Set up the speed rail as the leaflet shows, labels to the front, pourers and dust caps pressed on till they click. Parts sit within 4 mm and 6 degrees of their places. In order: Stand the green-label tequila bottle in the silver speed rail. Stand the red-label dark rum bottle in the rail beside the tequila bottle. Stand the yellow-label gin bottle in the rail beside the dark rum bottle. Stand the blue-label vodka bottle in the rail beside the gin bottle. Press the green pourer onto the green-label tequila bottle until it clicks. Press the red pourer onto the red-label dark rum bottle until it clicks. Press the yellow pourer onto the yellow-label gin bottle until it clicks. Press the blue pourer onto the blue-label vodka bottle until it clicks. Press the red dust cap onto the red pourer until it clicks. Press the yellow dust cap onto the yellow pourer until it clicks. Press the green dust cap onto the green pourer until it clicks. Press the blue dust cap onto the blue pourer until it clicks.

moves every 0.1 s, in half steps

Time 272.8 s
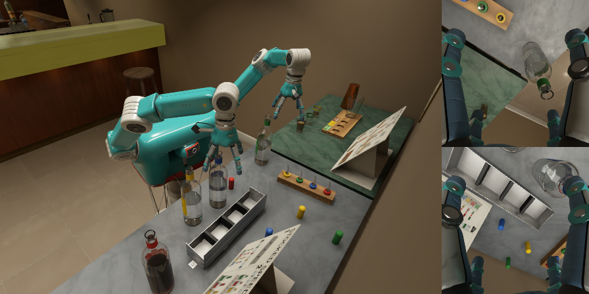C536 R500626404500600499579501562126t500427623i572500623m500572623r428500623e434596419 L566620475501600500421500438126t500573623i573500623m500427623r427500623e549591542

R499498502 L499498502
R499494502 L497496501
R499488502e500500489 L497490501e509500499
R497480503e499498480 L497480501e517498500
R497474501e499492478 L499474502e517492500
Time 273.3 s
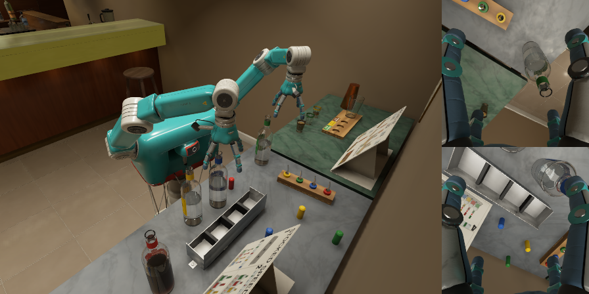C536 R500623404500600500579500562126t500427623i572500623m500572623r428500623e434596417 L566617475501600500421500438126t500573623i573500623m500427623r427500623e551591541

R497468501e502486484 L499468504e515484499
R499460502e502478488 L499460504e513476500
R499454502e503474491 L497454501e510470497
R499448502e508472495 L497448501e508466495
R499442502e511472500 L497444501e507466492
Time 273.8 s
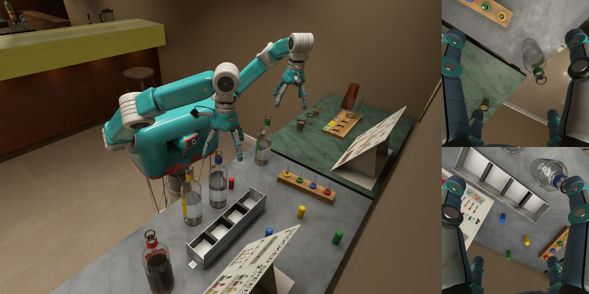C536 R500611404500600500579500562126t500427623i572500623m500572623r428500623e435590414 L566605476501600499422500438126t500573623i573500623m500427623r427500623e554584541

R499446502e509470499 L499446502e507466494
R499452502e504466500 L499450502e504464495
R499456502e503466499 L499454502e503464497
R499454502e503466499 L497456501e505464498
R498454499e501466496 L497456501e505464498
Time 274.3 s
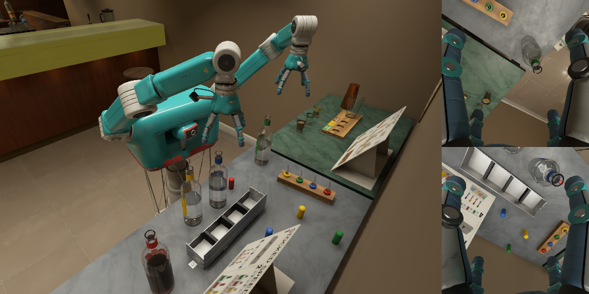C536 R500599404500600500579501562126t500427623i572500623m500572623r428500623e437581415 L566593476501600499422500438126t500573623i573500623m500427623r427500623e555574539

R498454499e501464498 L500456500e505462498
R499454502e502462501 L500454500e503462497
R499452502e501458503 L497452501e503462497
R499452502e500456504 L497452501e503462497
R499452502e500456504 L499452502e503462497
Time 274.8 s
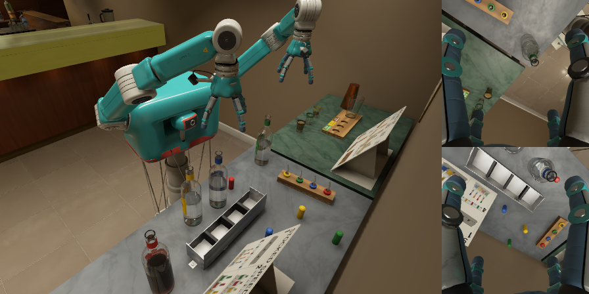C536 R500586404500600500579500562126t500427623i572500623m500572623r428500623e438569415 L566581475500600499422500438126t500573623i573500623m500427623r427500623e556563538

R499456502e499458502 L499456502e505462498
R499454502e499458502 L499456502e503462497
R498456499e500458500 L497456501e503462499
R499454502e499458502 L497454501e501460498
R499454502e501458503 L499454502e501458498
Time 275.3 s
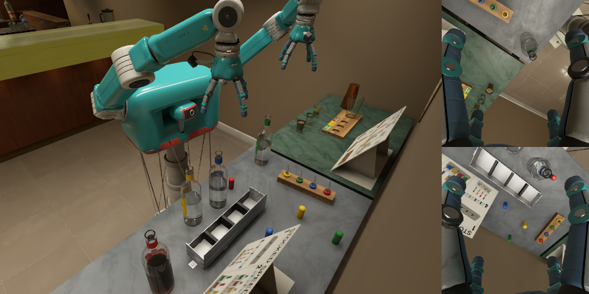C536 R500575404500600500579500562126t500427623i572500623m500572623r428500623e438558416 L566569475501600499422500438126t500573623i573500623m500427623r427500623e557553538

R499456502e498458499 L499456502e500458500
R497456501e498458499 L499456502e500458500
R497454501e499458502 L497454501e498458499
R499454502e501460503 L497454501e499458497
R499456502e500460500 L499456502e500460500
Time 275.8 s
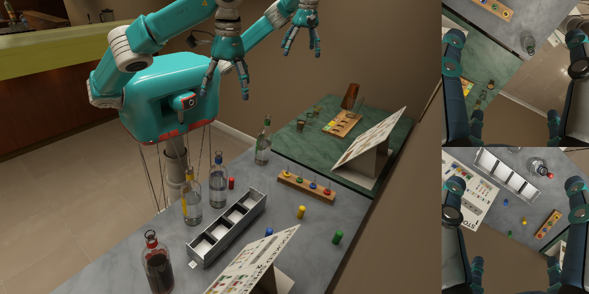C536 R500563404500600500579501562126t500427623i572500623m500572623r428500623e438546417 L566557475501600499422500438126t500573623i573500623m500427623r427500623e557541538

R499458502e498460499 L499458502e500460500
R499456502e500460500 L499456502e500460500
R499454502e500458500 L497454501e500458500
R499454502e498456499 L497454501e500456500
R499454502e498456499 L499454502e500456500
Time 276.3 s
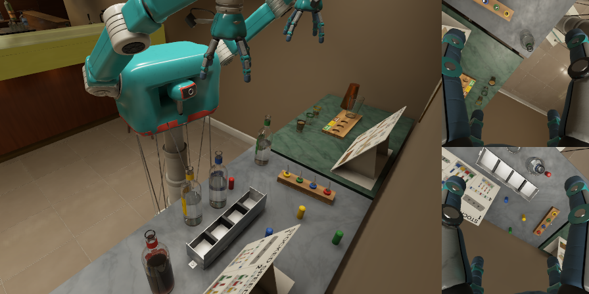C536 R500552404500600500579501562126t500427623i572500623m500572623r428500623e438535417 L566546475501600499422500438126t500573623i573500623m500427623r427500623e557529538

R497452501e500456500 L499454502e500456500
R497456501e499458497 L499456502e500458500
R499462502e496460494 L497462501e501460503
R499470502e491462488 L497470503e504464506
R499476502e495472492 L499478504e503476503
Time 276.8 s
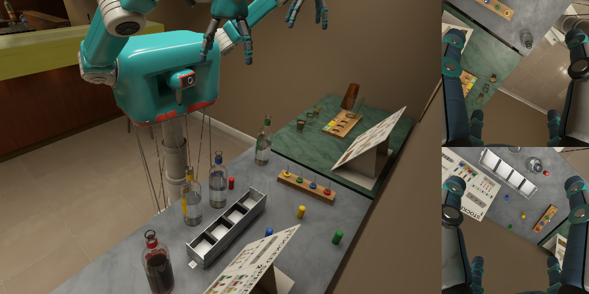C536 R500542404500600500579501562126t500427623i572500623m500572623r428500623e438523416 L566536475501600499422500438126t500573623i573500623m500427623r427500623e557518538

R497484501e497486497 L499484502e500486500
hold
hold
hold
hold
R487508500500502500500t500504500i496500500m500496500r504500500 L495512507500506500500t500496500i496500500m500504500r504500500e502500511
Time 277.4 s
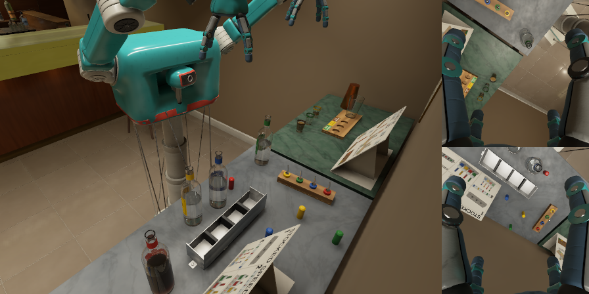C536 R500541404500600500579501562126t500427623i572500623m500572623r428500623e437522415 L566535475501600499422500438126t500573623i573500623m500427623r427500623e557517538

R474522495500504500500t500512500i488500500m500488500r512500500e454496462 L493530512500514500500t500488500i488500500m500512500r512500500e504504525
R452544487500506500500e424496445 L489556517500524500500t500488500i488500500m500512500r512500500e513516539
R432566481500510500500t500510499i490500499m500490499r510500499e406504431 L485580524500534500500t500490500i489500500m500511500r511500500e523530547
R418582479500512500500t500507499i490500499m500490499r510500499e397518428 L483602530500538500500t500493500i489500500m500511500r511500500e527540553
R412590478500510500500t500506500i489500500m500489500r511500500e394526435 L480614531499540502500t500495500i489500500m500511500r511500500e528544551
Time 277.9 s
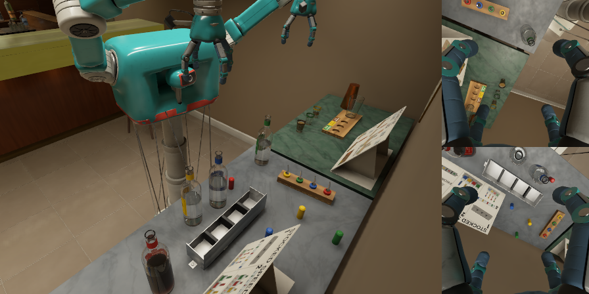C536 R487556399500600499583501556103t500442623i558500623m500558623r442500623e417523400 L563554480501600500409501459103t500558624i558500623m500442624r442500624e562522549

R410592478500510500500t500505500i488500500m500488500r512500500e397532445 L480618531501540503500t500495500i489500500m500511500r511500500e523546547
R409594475502510501500t500506500i488500500m500487500r513500500e401536457 L480620531499540502500t500495500i489500500m500511500r511500500e523548541
R409594475502510501500t500507500i488500500m500488500r512500500e406546461 L480620531500540500500t500493500i489500500m500511500r511500500
R411592476500510500500t500508500i488500500m500488500r512500500e407548470 L480620531500542500500t500492500i488500500m500512500r512500500
R411592476500510500500t500508500i495500500m500495500r505500500e409542481 L481620529500540500500t500491500i490500500m500510500r510500500
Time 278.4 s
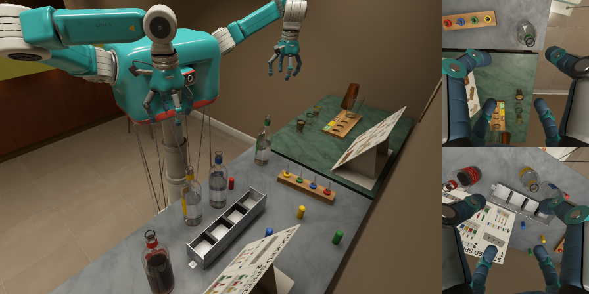C536 R463582392500600499588500547076t500451623i541500623m500541623r459500623e390534388 L559587488501600500400501496077t500549624i542500624m500458624r458500624e567534559

R409592475500512500500t500508500i495500500m500495500r505500500 L478620530499540502500t500491500i495500500m500505500r505500500
R411592476500512500500t500510500i496500500m500496500r504500500 L478618530499540502500t500491500i496500500m500504500r504500500
R413592476500510500500t500504500i493500499m500493499r507500499 L481616529500540500500t500497499i493500498m500507498r507500498
R419584477500510500500t500515496i475500492m500476492r524500492 L482606525500538500500t500486496i477500492m500523492r523500492
R427574479499510502500t500503500i498500500m500498500r502500500 L484592522500534500500t500497500i498500500m500502500r502500500
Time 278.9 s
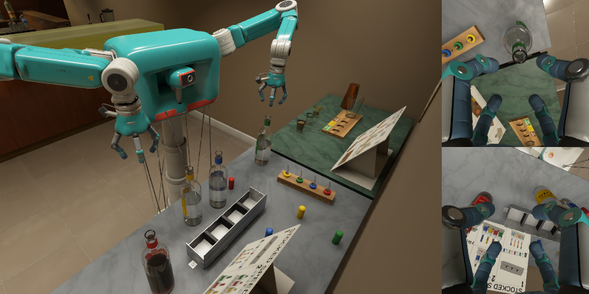C536 R439608385501600500593499538054t500463623i530500622m500530622r470500622e367545388 L554620495500600500406500533054t500538623i530500622m500470622r470500622e571544561

R445554486499506502500t500513497i486500496m500486496r514500496 L489568517500524500500t500488498i488500497m500512497r512500497e509518488
R465534491500504500500t500497502i512500503m500512503r488500503 L494542511500514500500t500502501i512500503m500488503r488500503
R484514496 L496518505500506500500t500502501i509500502m500491502r491500502
hold
hold
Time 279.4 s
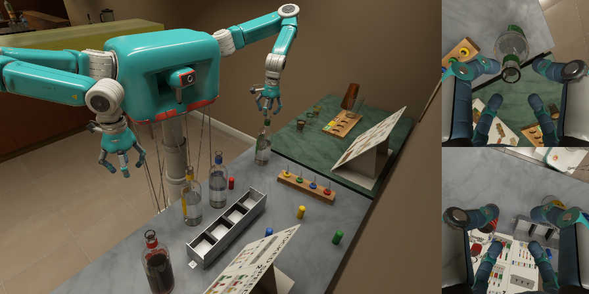C536 R431617382500600499594500535053t500466623i533500623m500533622r467500622e360548389 L552631497500600500411500545053t500534623i533500623m500467623r467500623e573547559

hold
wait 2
R497496501 L500496500
R499494502 L499494502
L499494502
hold
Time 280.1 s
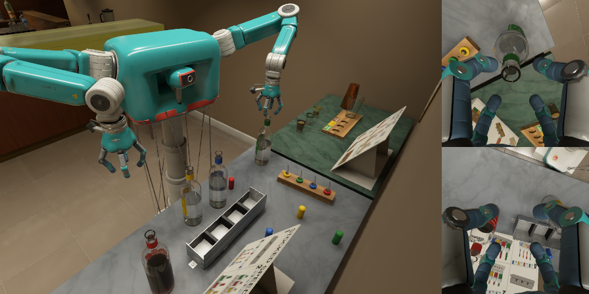C536 R431616382500600499594500535056t500465623i535500623m500535623r465500623e360548389 L552630497500600500411500545056t500535623i534500623m500466623r466500623e573547559

hold
L503510497t500496500i496500500m500504500r504500500
L505524491497500501500t500495500i495500500m500505500r505500500
L504540495t500495500i495500500m500505500r505500500
L502548501500500500500i498500500m500502500r502500500
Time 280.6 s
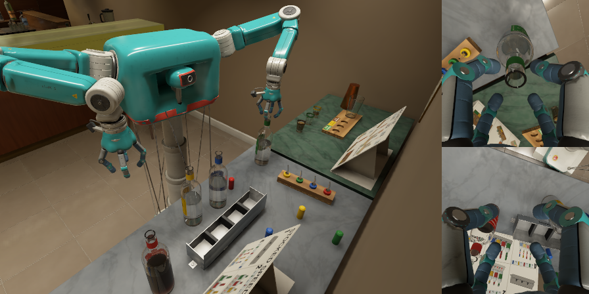C536 R431616382500600499594500535056t500465623i535500623m500535623r465500623e360548389 L553635496500600499411500545047t500530623i530500623m500470623r470500623e574549557

L499548502t500492497i488500496m500512496r512500496
R497498501 L499542502t500498500i498500500m500502500r502500500
L499528502t500492497i488500496m500512496r512500496
L499516502t500502501i503500501m500497501r497500501
L497506501t500502501i503500501m500497501r497500501
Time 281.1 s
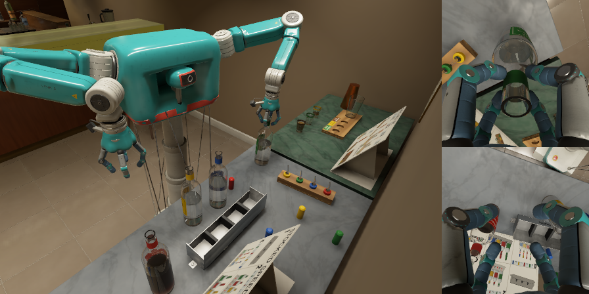C536 R431617382500600499594500535056t500465623i535500623m500535623r465500623e360548389 L553645496500600500411500545032t500524621i522500621m500478621r478500621e576554553

hold
hold
hold
L499500502t500492500i493500500m500507500r507500500
Lt500489500i489500500m500511500r511500500
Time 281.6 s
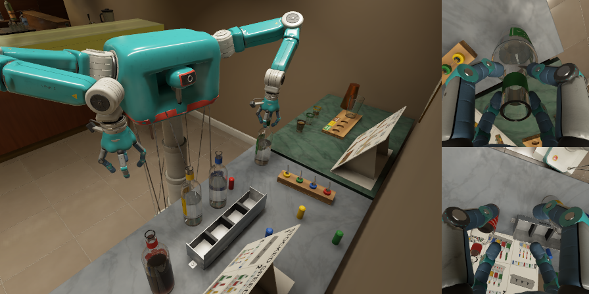C536 R431617382500600499594500535056t500465623i535500623m500535623r465500623e360548389 L553646496500600500411500545035t500524623i525500623m500476623r476500623e576554553

L499500502t500495500i496500500m500504500r504500500
Lt500491496i486500494m500514494r514500494
Lt500481489i473500484m500527484r527500484
L499496502t500477486i468500479m500532479r531500479
L499486502
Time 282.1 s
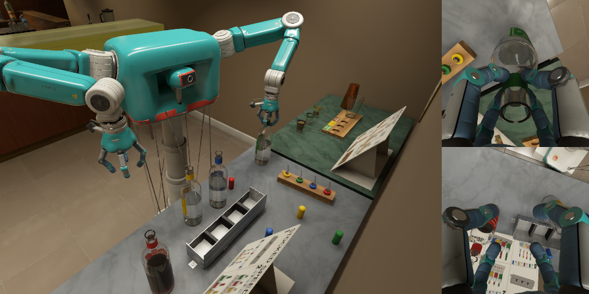C536 R431617382500600500594500535056t500465623i535500623m500535623r465500623e360548389 L553646496500600500410500545021t500517622i518500621m500483621r483500621e576554553

L498476499t500476484i466500475m500533475r533500476
L497470497500502500500t500473481i464500471m500536471r536500471
L496468492t500471478i461500466m500539466r538500467e496482499
L492458480500504500500e495482483
L489454466500504500500e497480473
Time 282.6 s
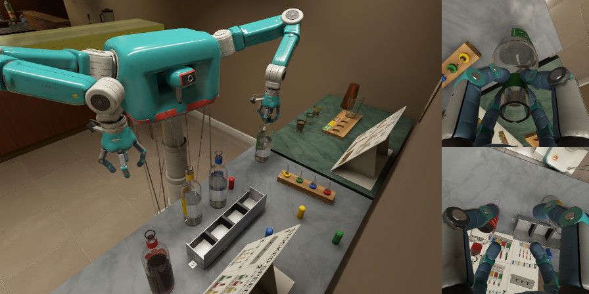C536 R431616382500600499594500534056t500465623i535500623m500535623r465500623e360548389 L552639493499600500412499547020t500516621i517500621m500483621r484500621e575551552

L485450448500506500500t500472479e498482454
L482446434498506499500e495480443
L477442419498508499500e491474426
L473442411500508500500
L471446406500508500500
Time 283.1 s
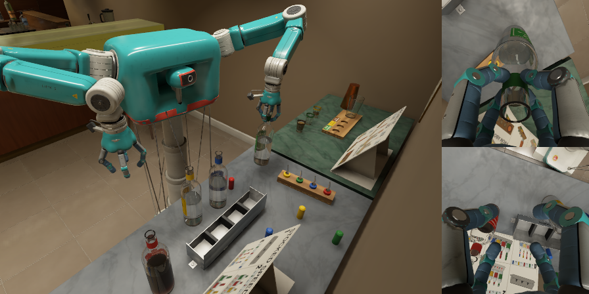C536 R431617382500600499594500535056t500465623i535500623m500535623r465500623e360548389 L546627472499600500415499552020t500517621i517500621m500483621r484500621e574545535

L469452405498506499500
L467458405499506497500
L466466402501508498500
L466474400500508500500e464502408
L467480398498506499500e458506410
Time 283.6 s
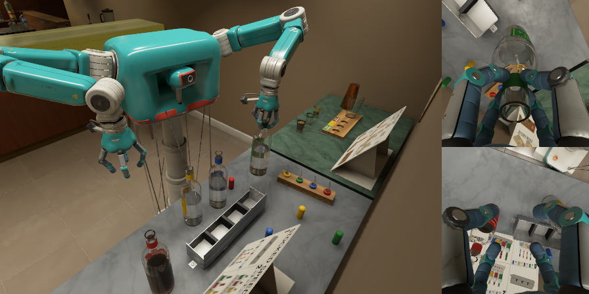C536 R431617382500600499594500535056t500465623i535500623m500535623r465500623e360548389 L538619445500600501418499558020t500517621i517500621m500483621r484500621e567544511

L468488401498506499500e455514413
L471494406498508499500e453520419
L477498419498508499500e456522433
L482500434498506499500e461520445
L489498455498504499500e471516462
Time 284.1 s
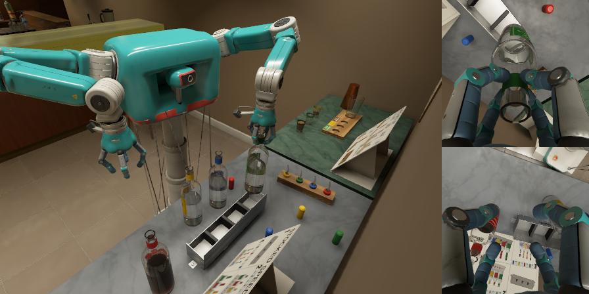C536 R431617382500600500594500535056t500465623i535500623m500535623r465500623e360548389 L531620423500600501422499563020t500517621i517500621m500483621r484500621e555550490

L493494472e481510476
L496492488e490504488
Le495498496
hold
hold
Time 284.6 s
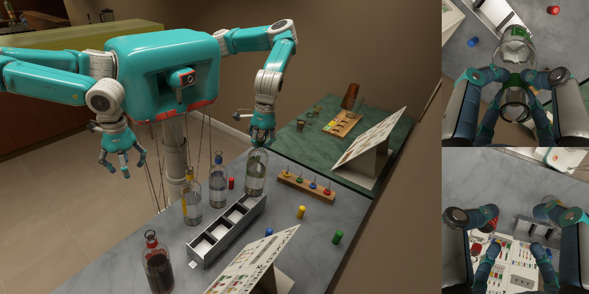C536 R431617382500600500594500535056t500465623i535500623m500535623r465500623e360548389 L531621420500600500422500563020t500517621i517500621m500483621r484500621e552551487

hold
hold
hold
hold
hold
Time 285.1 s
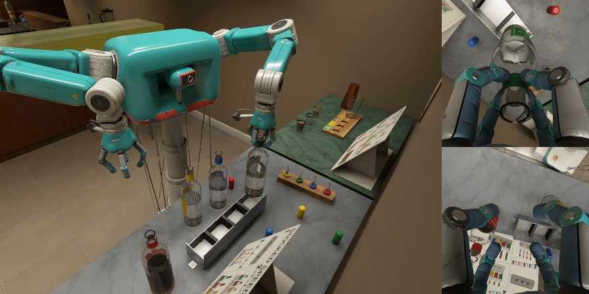C536 R431617382500600500594500535056t500465623i535500623m500535623r465500623e360548389 L531621420500600500422500563020t500517621i517500621m500483621r484500621e552551487

L494502504500488500500
L492516504500478500500
L492528504500484500500
L495532502
L497534503
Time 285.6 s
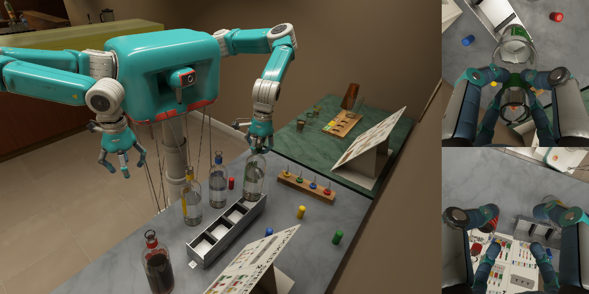C536 R431617382500600500594500535056t500465623i535500623m500535623r465500623e360548389 L530629420500600500416499555020t500517621i517500621m500483621r484500621e552555486

L499534504
L499534504
L497534503
L497532503
L499530502
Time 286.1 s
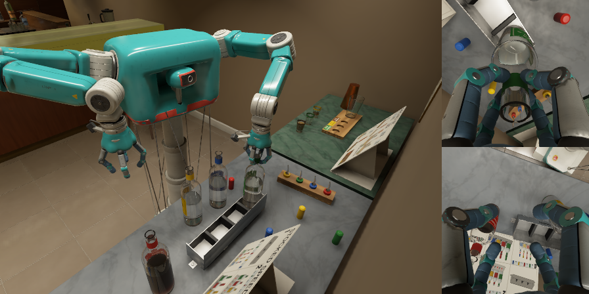C536 R431617382500600500594500535056t500465623i535500623m500535623r465500623e360548389 L530640420500600500416499555020t500517621i517500621m500483621r484500621e552561485

L499524504
L497514503
L497508503
L497504501
L499498502
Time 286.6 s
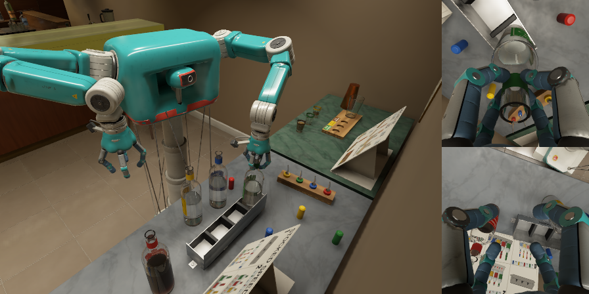C536 R431617382500600500594500535056t500465623i535500623m500535623r465500623e360548389 L530645420499600500416500554020t500516621i517500621m500483621r483500621e552565484

L499496504
hold
hold
R507502488 L497498501t500478486i468500477m500532477r531500478
R516508468e526500488 L497494501t500492496i487500494m500513494r512500494
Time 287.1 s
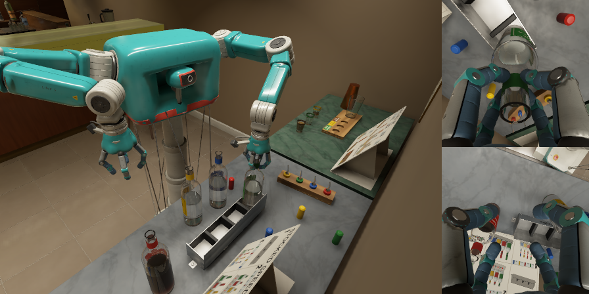C536 R432617380500600500594500534056t500465623i535500623m500535623r465500623e361548389 L530645420500600500416500554020t500517621i517500621m500483621r483500621e552565484

R530518441 L497482501500498500500t500501500i501500500m500499500r499500500
R543526418 L499468502t500502500i502500500m500498500r498500500
R552534400 L500442500498494499500t500503500i503500500m500497500r498500500
R555534392500500500500 L497432501501492498500t500504500i504500500m500497500r497500500e496456505
R553532396 L499444504501490498500t500513501i513500501m500486500r487500500
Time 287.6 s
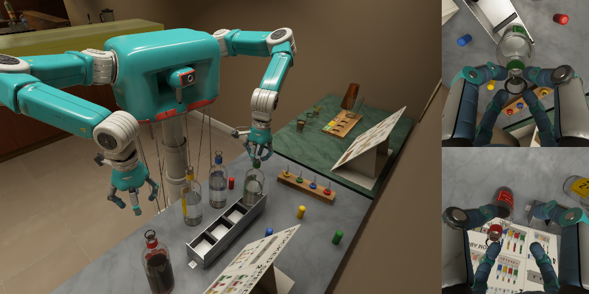C536 R445626355500600501594500534056t500465623i535500623m500535623r465500623e377554382 L530634420500600500414500551029t500521622i521500622m500479622r479500622e552558485

R547530407e581534483 L503460510500490500500t500513501i513500501m500487501r484500500
R536522432e565524490 L511460528500490500500t500511501i511500501r488500501
R524510458 L523452549500490500500
R509502482 L533448574500490500500i503500500m500497500
L542448594502490501500t500501500i502500500
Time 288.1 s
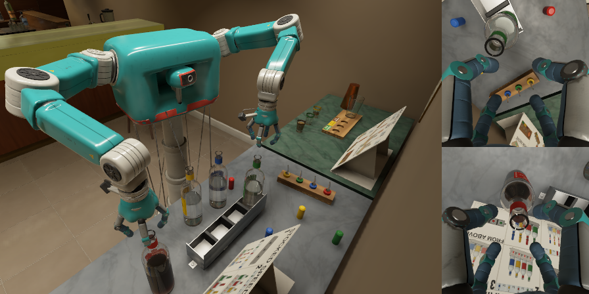C536 R452630342500600501594500534056t500465623i535500623m500535623r465500623e392560379 L536622432501600499409501542054t500534623i534500623m500466623r465500623e558549495

L550462608502490501500
L554478614500490500500
L555496616500490500500e542484611
L555508616502490501500e533492612
L555508616502492501500e527500617
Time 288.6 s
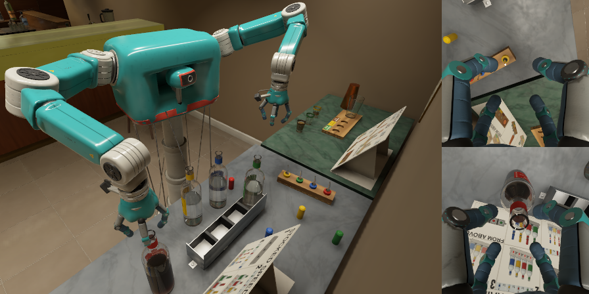C536 R452630342500600500594500535056t500465623i535500623m500535623r465500623e392561379 L551620463501600500406501534056t500534623i534500623m500465623r465500623e571542525

L554502614502492501500e519504618
L551494604502490501500e507502613
L543488591500492500500e498502604
L532484565500494500500
L519486541
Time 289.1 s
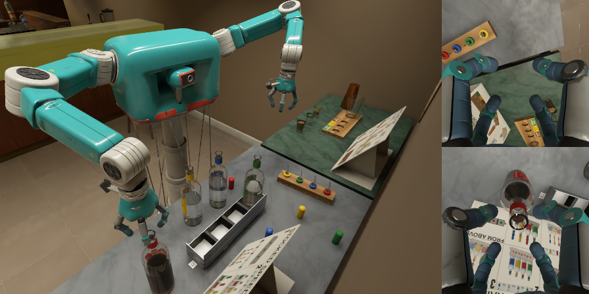C536 R452630342500600500594500534056t500465623i535500623m500535623r465500623e392560379 L563618486500600500404500527056t500534623i534500623m500465623r465500623e573543553

L509492521
hold
hold
hold
hold
hold
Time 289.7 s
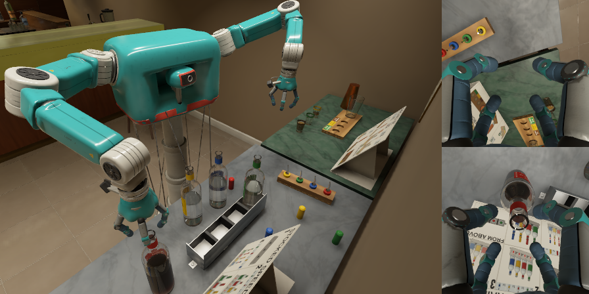C536 R452630342500600500594500535056t500465623i535500623m500535623r465500623e392560379 L564618487500600500404500527056t500534623i534500623m500465623r465500623e572543556

R504508506t500505500i496500500m500496500r504500500
R507524509
R506540507t500505500i496500500
R501548503t500504500i496500500m500496500r504500500
R497546501i496500500m500496500r504500500
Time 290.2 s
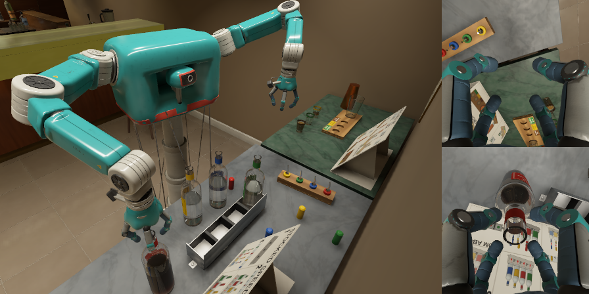C536 R453640343500600500594500535045t500471623i530500623m500530623r470500623e394565379 L564618487500600500404500527056t500534623i534500623m500465623r465500623e572543556

R497540501t500503500m500497500r503500500
R499528502t500510497i486500496m500486496r514500496
R499516502t500503499i497500499m500497499r503500499
R497504501t500498500i501500501m500501501r499500501
R497500501
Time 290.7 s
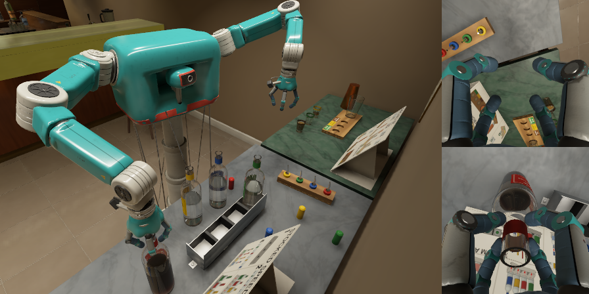C536 R453646343500600500594500534036t500475622i525500622m500525622r475500622e394569379 L564618487500600500404500527056t500534623i534500623m500465623r465500623e572543556

Rt500496501
hold
Rt500503500i496500500m500496500r504500500
R499500502499500502500t500511500i489500500m500489500r511500500
R499502502t500504499i495500498m500495498r505500498
Rt500514494i479500490m500479490r521500490
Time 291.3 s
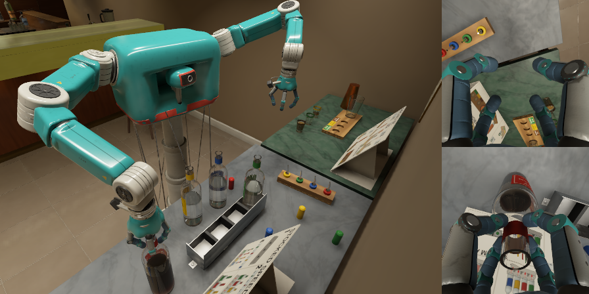C536 R453646343499600500594501535027t500480622i520500622m500520622r479500623e395569379 L564618487500600500404500527056t500534623i534500623m500465623r465500623e572543556

R499498502t500504500i495500500m500499500r501500500
Rt500499502i504500502m500503502r497500502
Rt500508496i486500493m500485493r516500493
R499488502t500521486i469500477m500467477r533500477
R499478502t500524482i465500472m500463471r537500471
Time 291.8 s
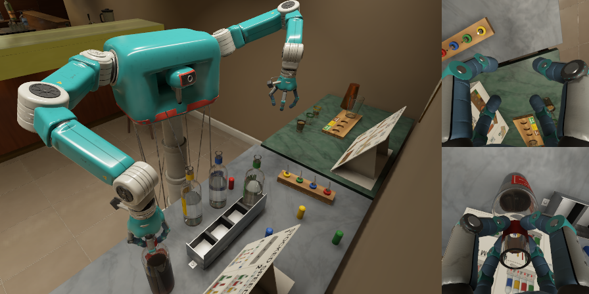C536 R453646343499600500594501535021t500483621i516500621m500518622r482500622e395569379 L564618487500600500404500527056t500534623i534500623m500465623r465500623e572543556

R501466503498498499500t500520487i470500479m500469478r532500477
R504458506499496497500t500522485i468500475m500466473r534500473e497476501
R512444513499492497500t500524482i465500470m500463468r537500468e504468501
R522438521500488500500t500526481i463500468m500462466r538500466
R533432533500484500500
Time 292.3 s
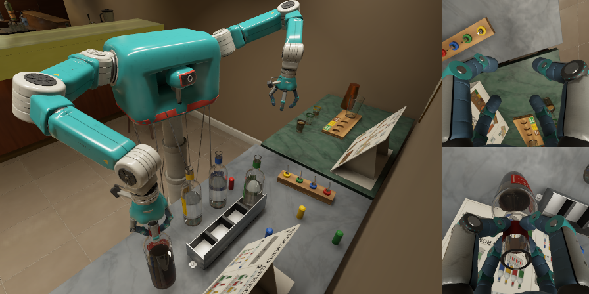C536 R457635346499600500591501541020t500484621i516500621m500517621r482500621e395563379 L564618487501600500404500527056t500534623i534500623m500465623r465500623e572543556

R542428543500482500500t500525481
R550424555500482500500i464500469
R559430564500482500500
R564440568500482500500e541470511
R567450572501482498500e545474512
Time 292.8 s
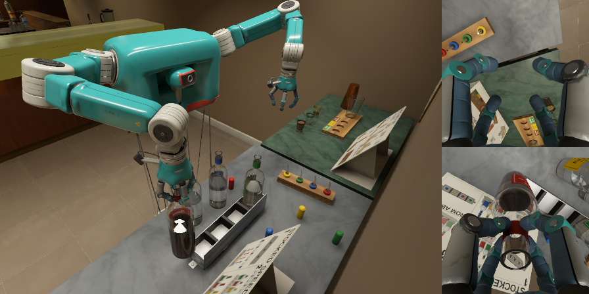C536 R472619361499600500583501556020t500484621i516500621m500517621r482500621e402555381 L564618487500600500404500527056t500534623i534500623m500465623r465500623e572543556

R569458574501482498500e553480513
R570468577500482500500e558484517
R570478577500482500500e563492519
R571486579500482500500e565498522
R572494577500482500500e568502525
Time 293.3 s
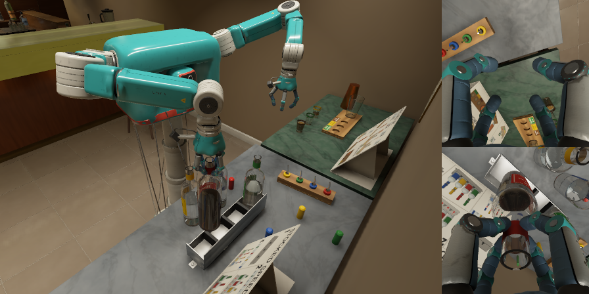C536 R492615381499600500572501570020t500484621i516500621m500517621r482500621e418552386 L564618487500600500404500527056t500534623i534500623m500465623r465500623e572543556

R572498576501480498500e571508528
R569506572501480498500e571510533
R566508569498482499500i464501470m500462465r538501465e568514536
R558508557498484499500e560514535
R547508545500486500500e546514532
